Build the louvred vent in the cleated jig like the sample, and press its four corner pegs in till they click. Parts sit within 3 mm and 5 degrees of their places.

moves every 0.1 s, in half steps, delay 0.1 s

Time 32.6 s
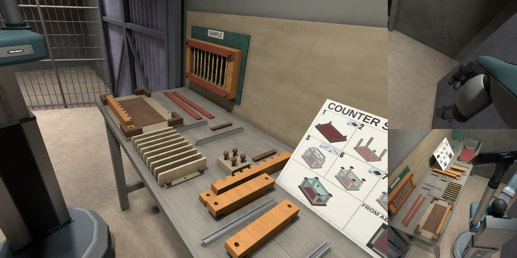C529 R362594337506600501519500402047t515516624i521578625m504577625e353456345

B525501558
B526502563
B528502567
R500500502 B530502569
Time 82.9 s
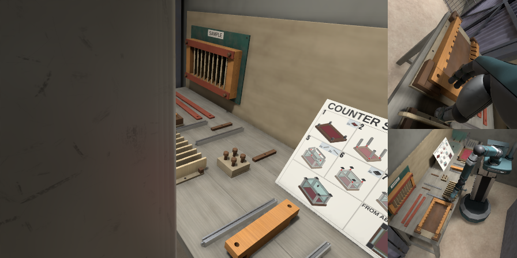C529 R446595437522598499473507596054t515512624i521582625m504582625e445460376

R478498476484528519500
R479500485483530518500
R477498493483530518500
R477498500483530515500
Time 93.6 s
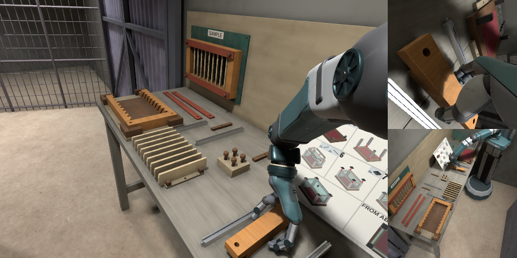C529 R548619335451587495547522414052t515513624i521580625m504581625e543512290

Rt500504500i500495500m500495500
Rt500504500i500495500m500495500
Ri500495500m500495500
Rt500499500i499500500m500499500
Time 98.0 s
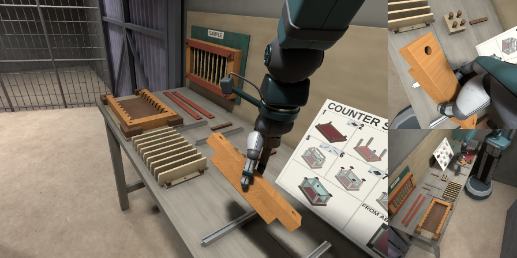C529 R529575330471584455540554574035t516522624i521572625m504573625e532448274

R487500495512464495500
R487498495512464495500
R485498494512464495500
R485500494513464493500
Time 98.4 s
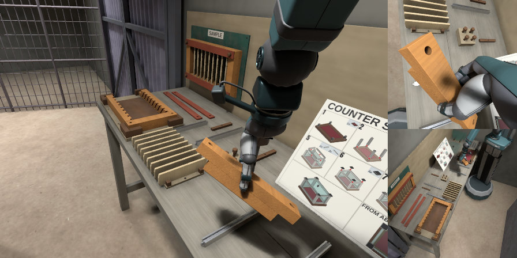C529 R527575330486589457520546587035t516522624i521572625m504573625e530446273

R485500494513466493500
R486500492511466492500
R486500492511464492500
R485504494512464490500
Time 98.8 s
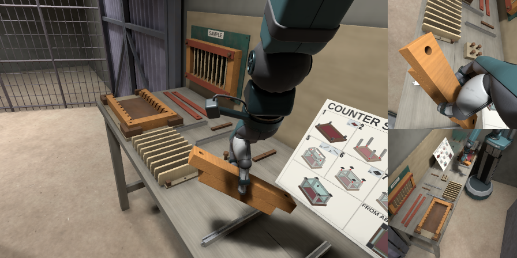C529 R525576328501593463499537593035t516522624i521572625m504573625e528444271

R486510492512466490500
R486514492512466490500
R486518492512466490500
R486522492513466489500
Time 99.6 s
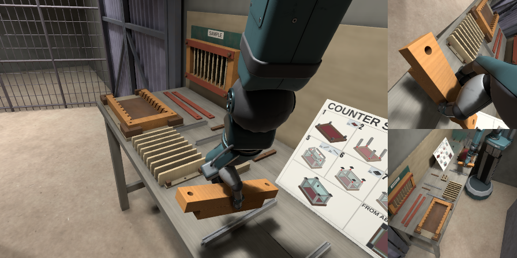C529 R520584326530595489456524587035t516522624i521572625m504572625e523446273

R487536491514466487500
R487536491512468486500
R488534489512470486500
R489530492511474488500
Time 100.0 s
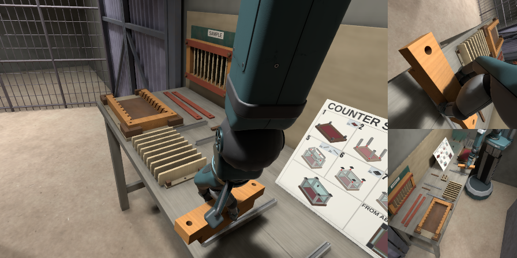C529 R518592325540591506439522576035t516522624i521572625m504572625e520452277

R492524494509480491500
R496516495506486494500
R497506496504492497500
hold
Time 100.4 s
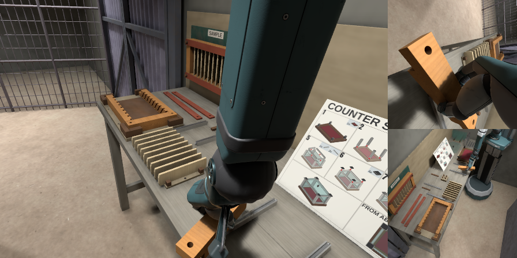C529 R517597325545587519429522567035t516522624i521572625m504572625e518457280

R500500500500500500500
hold
R504498502
R517492502500504500500
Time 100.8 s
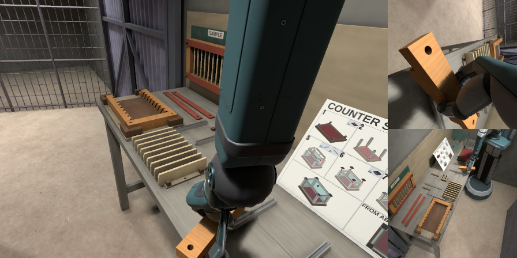C529 R517597324545587520429522566035t516522624i521572625m504572625e518457280

R537488504500510500500
R563482504500516500500
R581478505500520500500
R594474502500522500500
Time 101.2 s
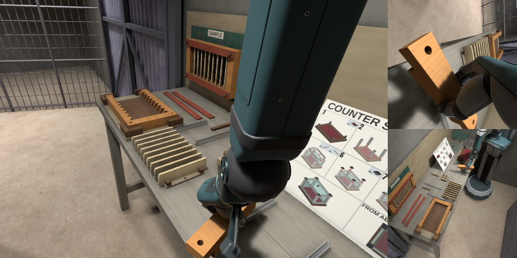C529 R524595325546587517433522571035t516522624i521572625m504572625e522455280

R600472499500524500500t501530491i500479494m499488497
R604472496500524500500
R602472491500524500500
R596474486500522500500
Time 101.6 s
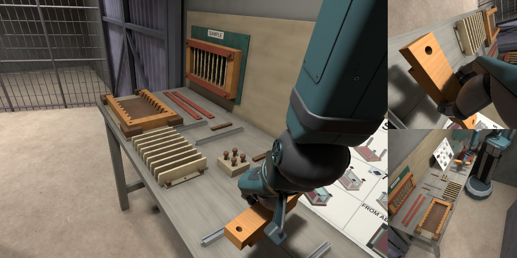C529 R544590325548587509446522581035t515522624i522572625m503572626e534451277

R585476484501520498500
R566482487501514498500
R544488490500510500500
R523494494
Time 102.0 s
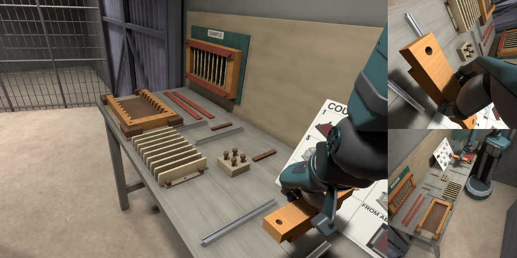C529 R561585322549587502458521588035t515522624i522572625m503572626e544447272

hold
hold
R500498500500500500500
hold
B501500507
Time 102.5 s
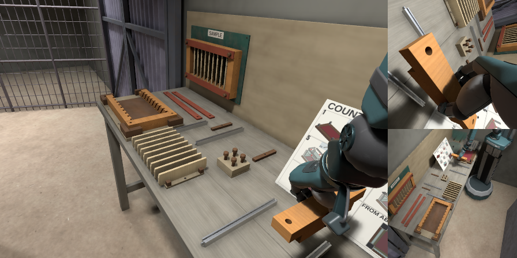C529 R564585321549587501460522589035t515522624i522572625m503572626e545447271

B502500519
B504500535
B506500548
R498500499 B508500559
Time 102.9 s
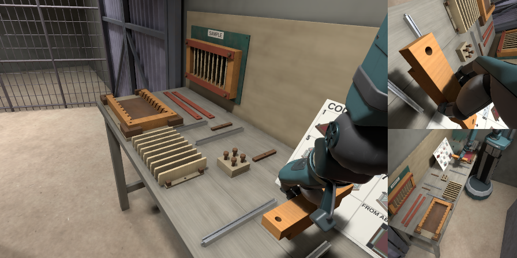C529 R557585324549587503456522587035t515522624i522572625m503572626e541447273

R497500501 B508500568
B509501574
B509501576
B509501575
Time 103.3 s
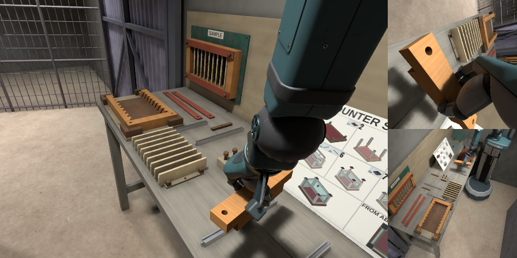C529 R530585330547587513440522577035t515522624i522572625m503572626e524447277

B509501572
B508501567
B507500559
B506500548
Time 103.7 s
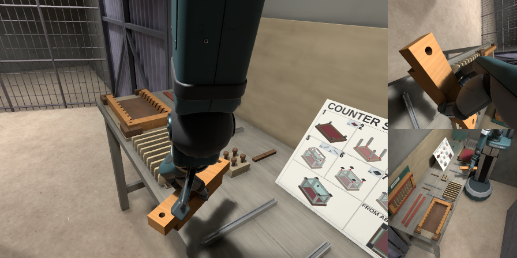C529 R500585331544587522425522562035t515522624i522572625m503572626e505447278

R502498499 B505500535
B503500522
hold
R503498501
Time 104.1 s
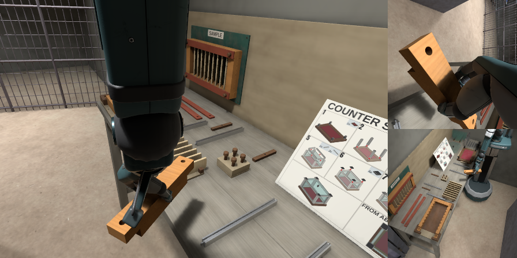C529 R484585328541587527418522554035t515522624i522572625m503572626e496447276

hold
hold
hold
R512502516500504500500
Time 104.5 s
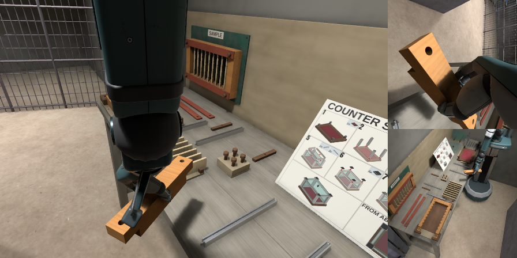C529 R484585329541587527418522554035t515522624i522572625m503572626e496447276

R525508536500508500500
R542514559500514500500
R555518574501518502500
R567518582501520502500
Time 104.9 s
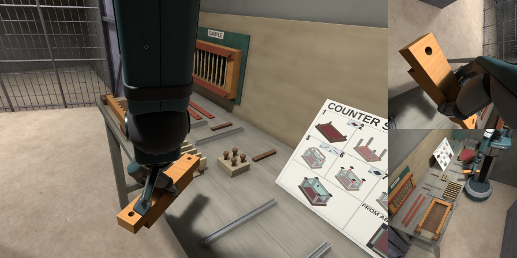C529 R489586335542587525421522558035t515522624i522572625m503572626e498450279

R574518582501520502500
R579520580503518501500
R584520577503518501500
R588518572500518500500m501488496
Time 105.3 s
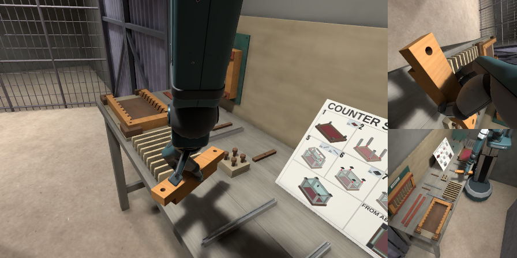C529 R504591352545587519430521569035t515522624i522572625m503572626e507458286

R589516569501518502500
R587516561503518501500
R579516552503516501500
R562510537502510499500
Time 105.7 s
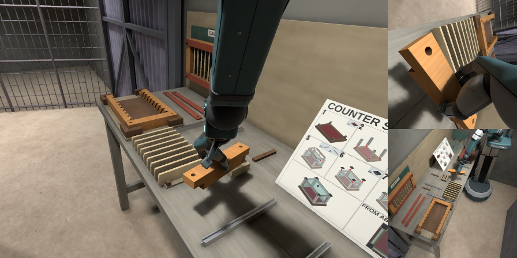C529 R522595367546588513440520578035t515522624i522572625m504572626e517468291

R543506524502506499500
R522502511
R506498503500502500500
R500498500
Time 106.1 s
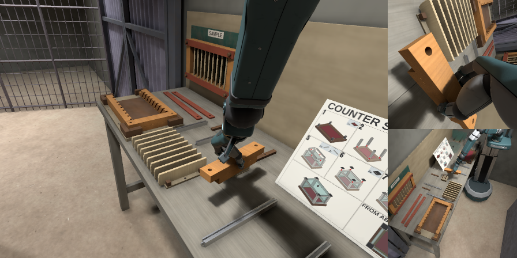C529 R532597372547587511445520581035t515522624i522572625m504572626e521473293

hold
hold
B503500500
R500498500t503530490 B507500500
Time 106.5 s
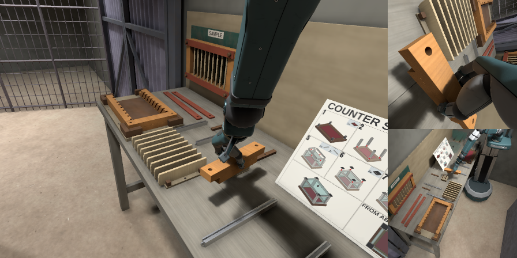C529 R532597373547588510445520581035t515522624i522572625m504572626e521473293

B513500499
B519500499
B525500498
B530500498
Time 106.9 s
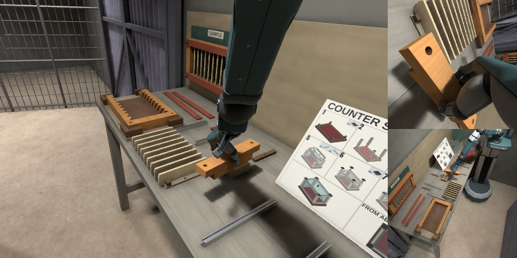C529 R528597377547588510445520581035t515522624i522572625m504572626e518473297

B535500498
B539500497
B544500497
B549500496
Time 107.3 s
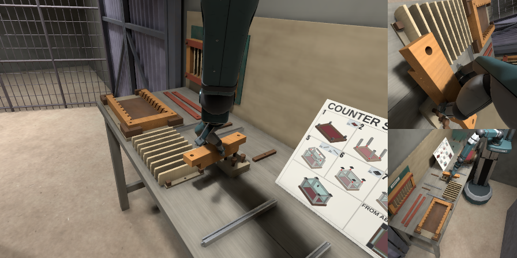C529 R519597388547588510446520582035t515522624i522572625m504572626e509473307

B554500496
B557500495
B560500495
B563500495
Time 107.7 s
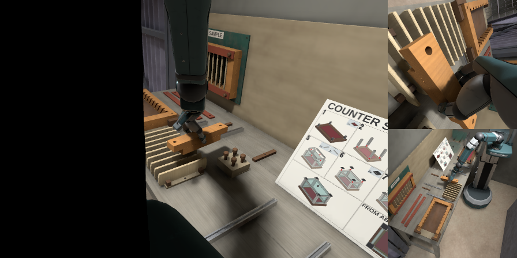C529 R506597406547588509447520582035t515522624i522572625m504572626e496473324

B567500495
B570500495
B572499494
B573499494
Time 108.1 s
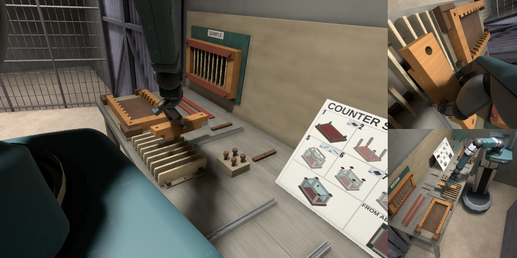C529 R489597427547588509448520583035t515522624i522572625m504572626e478473345

B574500496
B575500497
B576500494
B577499493
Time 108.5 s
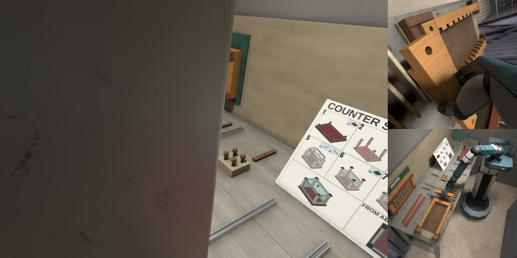C529 R472597451548588508449520584035t515522624i522572625m504572626e460473369

Rt503529491i498479494m501487495 B577499494
B576500495
B575500497
B573500495
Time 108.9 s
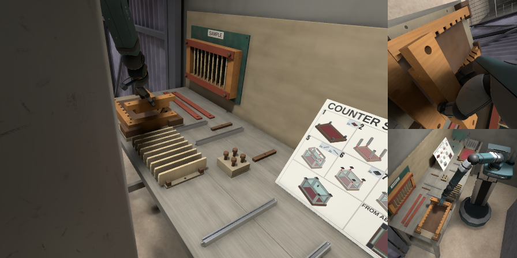C529 R454597476548588507451520585035t516522624i521572625m504572625e441473394

B571500494
B569500495
B566499494
B563499494
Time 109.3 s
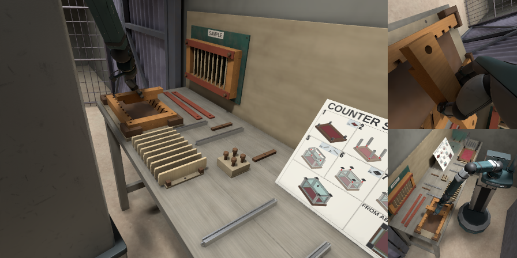C529 R438597499548588507452520585035t516522624i521572625m504572625e423473418

B560500497
B557500499
B553500497
B548500495
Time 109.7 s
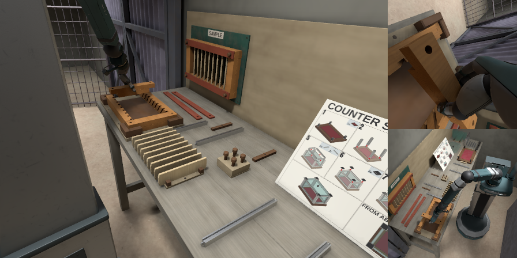C529 R425597519548588506453520586035t516522624i521572625m504572625e408473439

B544500496
B538500497
B534500498
B529500498
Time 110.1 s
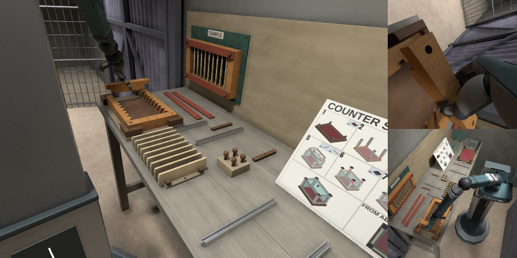C529 R416597533548588505454520586035t516522624i521572625m504572625e398473454

Rt501530491 B524500498
B518500498
B512500499
B507500500
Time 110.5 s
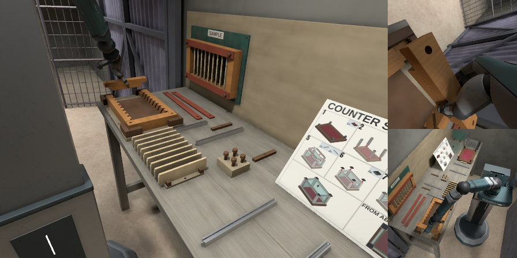C529 R411597541548588505454520587035t516522624i521572625m504572625e392473462

hold
hold
hold
R496514508502498499500
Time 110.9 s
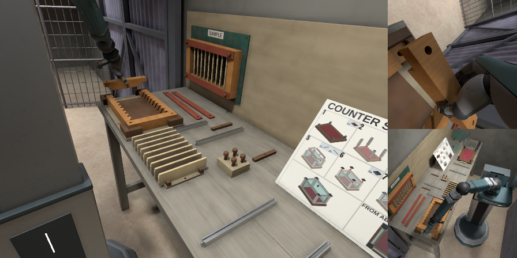C529 R411597541548588505454520587035t516522624i521572625m504572625e391473464

R490530514503498498500
R491538511
R496532505
R500518500500500500500
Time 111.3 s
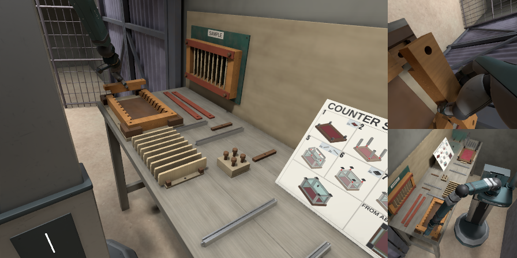C529 R409603544548587507453519586035t516522624i521572625m504572625e391478465

R500506500
hold
hold
hold
R502500496502500499500t500530490m500489496
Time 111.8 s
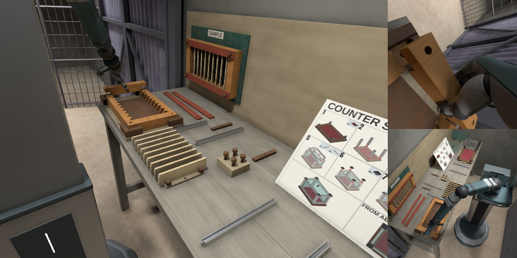C529 R409605544548587507453519586035t516522624i521572625m504572625e391481466

R504502492
R504506492
R502508496
R500510500
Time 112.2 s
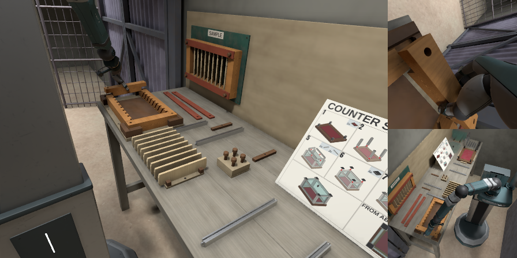C529 R410606543549587508453519586035t514522624i521572625m504572625e391481466

R498510501
R498510501
R496504505t504529491m501487496
R496502508
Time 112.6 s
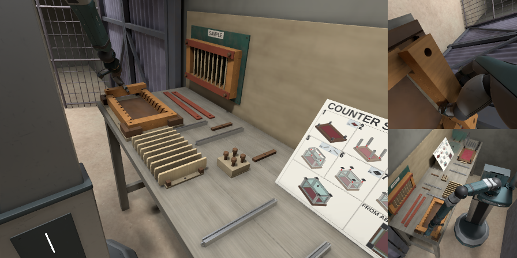C529 R410608543549587507453519586035t514522624i521572625m504572625e391483466

R496506505
R496508501
R493506497498500501500
R489502495
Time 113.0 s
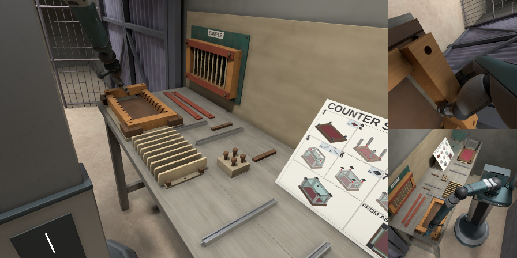C529 R409610544548587507453519586035t516521624i521571625m504571625e391485467

R489500495
R492500496t501530490i500480494m500489496
R495504496
R496508498
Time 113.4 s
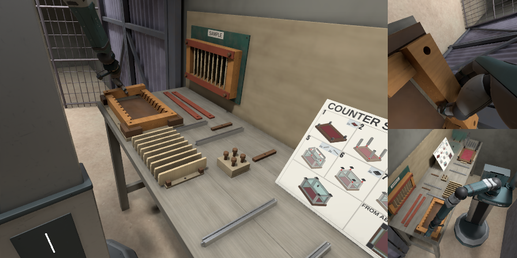C529 R408610543548587507453519586035t515521624i520571625m504571625e391485467

R499512498
R499512498
R502512499
R502510499
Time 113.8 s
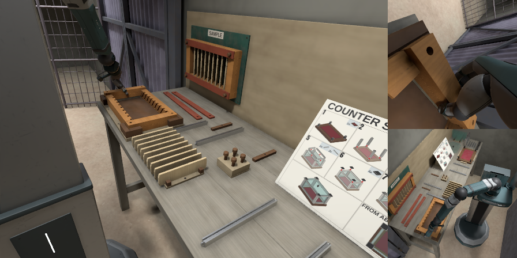C529 R408612543548587507453519586035t514522624i521571625m504571625e391486467

R502510499
R500510500
R503510500502500499500
hold
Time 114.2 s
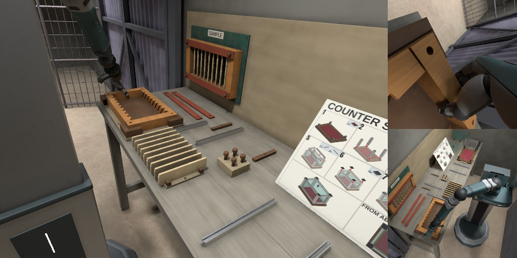C529 R409614543548587507453519586035t515522624i521571625m504571625e391489467

hold
R500500500500500500500
hold
hold
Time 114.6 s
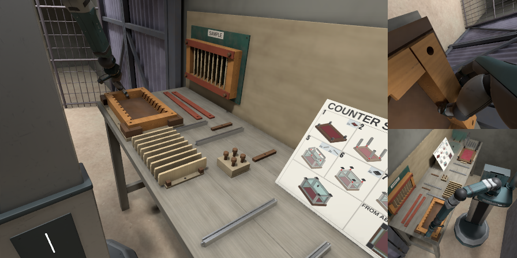C529 R409614543548587508453518587035t515521624i521571625m504571625e391489467

hold
R500498500
hold
hold
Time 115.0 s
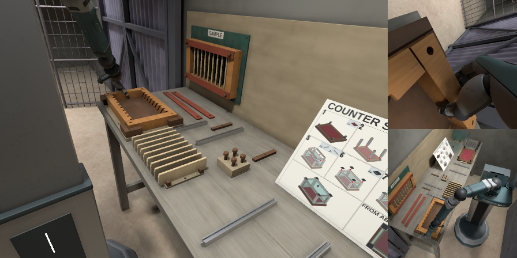C529 R409614543548587508453518587035t515521624i521571625m504571625e391489467

hold
Rt503531491
R500500500t501516497i500490498m500495499
Rt499500500i500499500m500499500
Rt500498500i500502500m500502500
Rt500497500i500504500m500504500
